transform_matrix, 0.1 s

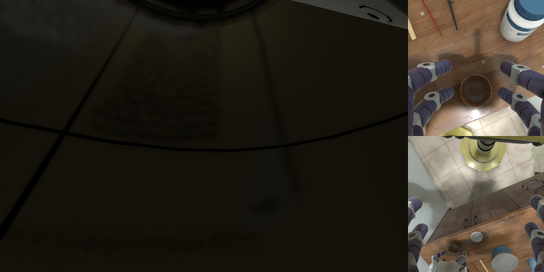R 330 -69 389, 0 0 -100, -9 100 0, 202, tips 29 -117 235, 29 116 235, -29 116 235, -29 -116 235. L 803 -185 85, 46 6 -89, 10 -100 -1, 91, tips 29 58 234, 29 -59 235, -29 -59 235, -29 59 235. Camera 223 328 317, 87 -31 -38, -32 -95 3
right matrix: -0.996 -0.094 0.000 0.330 -0.094 0.996 -0.001 -0.069 0.000 -0.001 -1.000 0.389; gripper: 0.202; thumb: 0.029 -0.117 0.235; index: 0.029 0.116 0.235; middle: -0.029 0.116 0.235; ring: -0.029 -0.116 0.235
left matrix: 0.883 0.098 0.460 0.803 0.081 -0.995 0.055 -0.185 0.463 -0.011 -0.886 0.085; gripper: 0.091; thumb: 0.029 0.058 0.234; index: 0.029 -0.059 0.235; middle: -0.029 -0.059 0.235; ring: -0.029 0.059 0.235

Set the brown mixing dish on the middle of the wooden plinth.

right matrix: -0.996 -0.093 0.000 0.329 -0.093 0.996 0.000 -0.069 0.000 0.000 -1.000 0.389
left matrix: 0.880 0.092 0.466 0.803 0.081 -0.996 0.043 -0.185 0.468 0.000 -0.884 0.086
